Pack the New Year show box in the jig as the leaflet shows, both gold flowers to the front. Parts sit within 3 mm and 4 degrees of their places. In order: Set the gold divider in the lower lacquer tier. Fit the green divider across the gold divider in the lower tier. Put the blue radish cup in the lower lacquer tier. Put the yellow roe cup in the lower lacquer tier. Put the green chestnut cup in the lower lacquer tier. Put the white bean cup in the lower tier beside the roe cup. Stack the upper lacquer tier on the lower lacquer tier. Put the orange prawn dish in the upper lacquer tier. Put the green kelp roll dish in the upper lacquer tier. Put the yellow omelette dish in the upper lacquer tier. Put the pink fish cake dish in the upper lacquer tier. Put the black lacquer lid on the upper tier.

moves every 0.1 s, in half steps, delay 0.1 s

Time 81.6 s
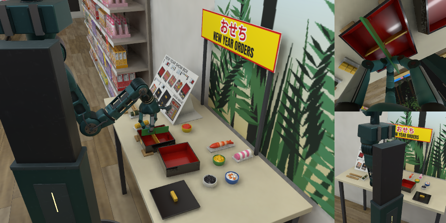C530 R474684525493599490439488422000t500493651i510506652m494503651e413657496

R504506503
R506504503
R502504500500500498500
R500504500503500494500
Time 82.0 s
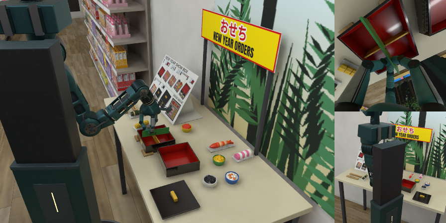C530 R474686525493599490439488422000t500493651i510506652m494503651e413657496

R496508499503500490500
R496510497503500490500
R496510497503500492500
R496510499503500494500
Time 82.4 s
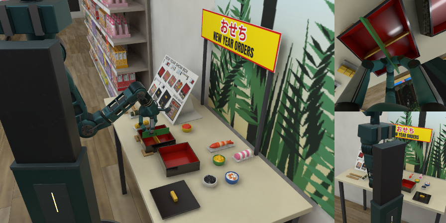C530 R474687525499600492438493422000t500493651i510506652m494503651e409658495

R496510499
R498510500
R498512500
R498512500
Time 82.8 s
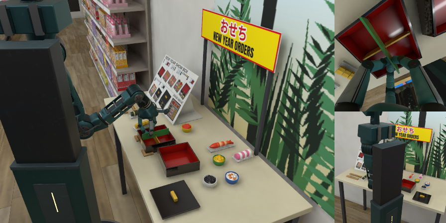C530 R474690525501600493438496422000t500493651i510506652m494503651e406659493

R498512498
R500510500t500514492
R500510500
R500512500
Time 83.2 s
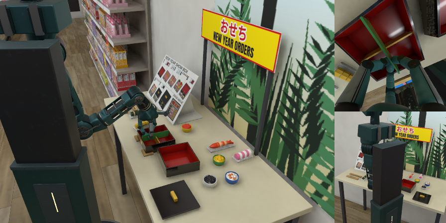C530 R474692525501600493438495422000t500493651i510506652m494503651e405659493

R500512500
R500510500
R500510500
R500510500
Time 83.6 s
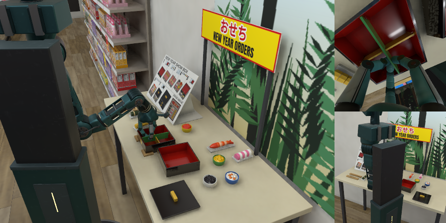C530 R473694525501600493438495422000t500493652i510506652m494503651e404659493

R500510500
R500510500
hold
hold
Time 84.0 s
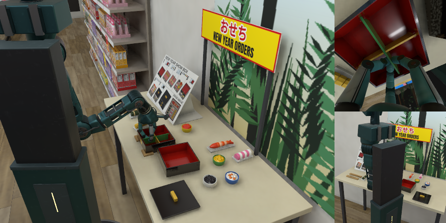C530 R474697525501600493438495422000t500493652i510506652m494503651e403659493

Rt500512493i481489488m516491489
Rt500506497i491495495m507496496
Rt500499500i500500501m499500500
Ri501500500
Rt500498500i501501500m499501500
Rt500498500i501501499m498501500
Rt500496500i503502499m497502500
Rt500493500i504502499m494503500
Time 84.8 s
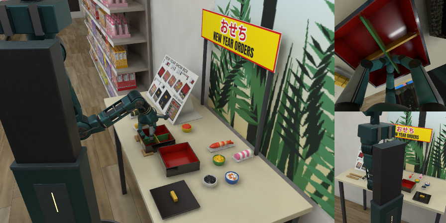C530 R473697525501600493438495422005t500491652i513507653m492505651e403659493

Ri503502500m493504501
Ri500500501m496503501
Ri499499500m497502501
R498486500
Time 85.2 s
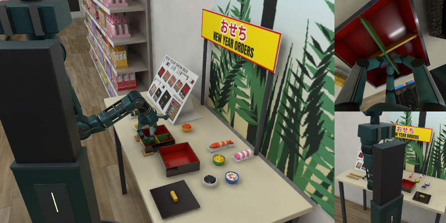C530 R474697525501600493438495422016t500484652i516509653m487507651e403659493

R498466500t500499501m497502502
R500454500
R502452502m500500501
R497462520506496497500m501499499
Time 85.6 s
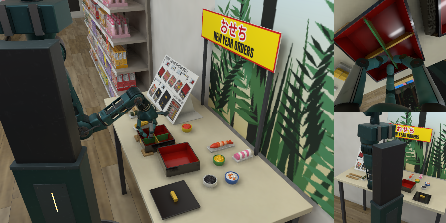C530 R473691525501600493438496422017t500483653i514508652m485509653e405659493

R492474547513492490500
R485482569523484481500
R481484580532480474500
R481484582534476468500
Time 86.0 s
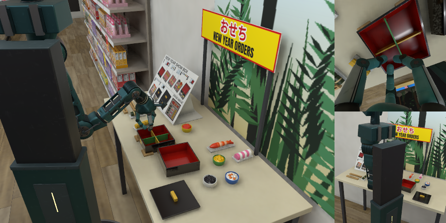C530 R472684534509600503443508418016t500483653i514508652m486508652e403659493

R483484582537476465500
R483484581537476463500
R486486579535476462500
R485486581532478460500
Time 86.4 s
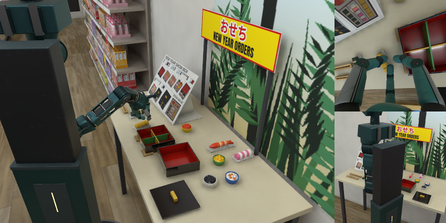C530 R469680553530590532465542416016t500483653i514508652m486508652e392660488

R485486585529482462500
R486488577525486467500
R487490565519490476500
R492492541512494485500
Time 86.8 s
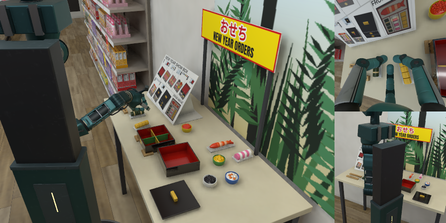C530 R466677571546570554491565424016t500483653i514508652m486508652e388660485

R498496518
hold
hold
hold
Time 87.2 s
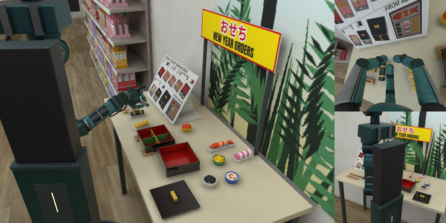C530 R465676576549564559497569428016t500483653i514508652m486508652e388660485

B500500497
B501500491
B502500483
B503500475
B504500467
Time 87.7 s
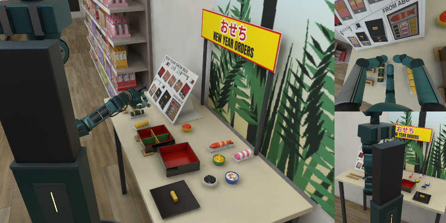C530 R468676574551564557494569428016t500483653i514508652m486508652e389660486

B505500459
R502500498 B506500452
B506500446
B507500440
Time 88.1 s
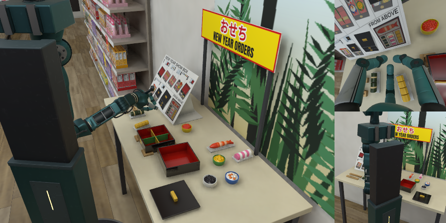C530 R480676567557564551487569429016t500483653i514508652m486508652e391660488

B507500435
B508499429
B509499425
B509499422
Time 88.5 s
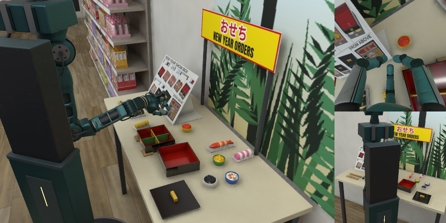C530 R497676551566564540473569433016t500483653i514508652m486508652e395660491

B509499420
B510499418
R500500498 B510499417
B510499417
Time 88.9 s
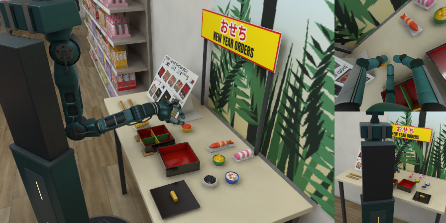C530 R515676528573564523458569441016t500483653i514508652m486508652e401660493

B509499418
B509499419
B509499421
B509499424
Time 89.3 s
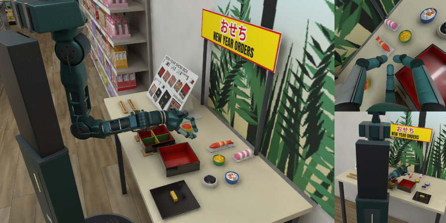C530 R526676500576564504444569454016t500483653i514508652m486508652e407660495

B509499428
B508499432
B507499437
B506499443
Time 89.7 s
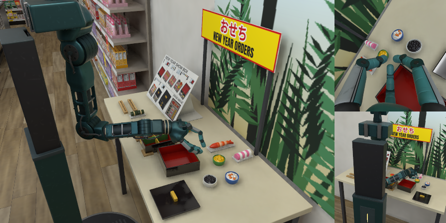C530 R530676470575564485435569468016t500483653i514508652m486508652e414660494

B506499449
R500500502 B505500456
B504500463
B503500470
